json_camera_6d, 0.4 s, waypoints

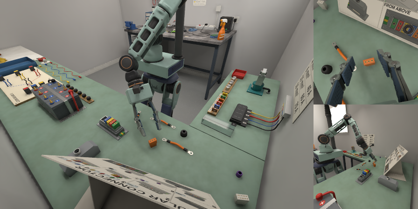R -27 100 598, 31 95 6, -90 31 -32, 59. Base. Camera 1406, -4 -78 -62
{"arm": {"position": [-0.027, 0.100, 0.598], "rotation": [0.317, -0.047, -0.947, -0.896, 0.313, -0.316], "gripper": 0.059}, "base": [0.000, 0.000, 0.000]}

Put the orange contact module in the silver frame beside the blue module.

{"arm": {"position": [-0.026, 0.150, 0.636], "rotation": [0.324, -0.063, -0.944, -0.891, 0.317, -0.327], "gripper": 0.059}, "base": [0.000, 0.000, 0.000]}
